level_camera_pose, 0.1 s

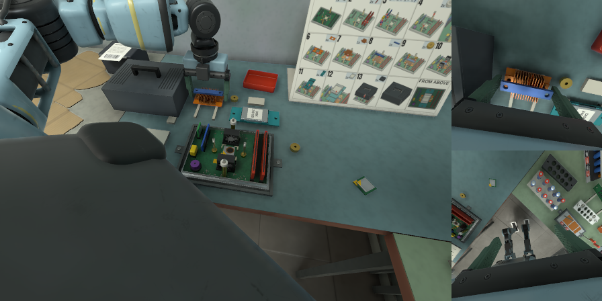R 306 83 -28, 0 100 0, 73 0 -69, 110. L -53 370 486, -1 100 0, 99 1 -17, 100. Base. Head 43 54. Camera 399, 0 81 59, 100 0 0
R577521243500600500573500431110 L487593371499600500599501483100 B500500500 E500500

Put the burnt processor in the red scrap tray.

L487585370500600500599500483100
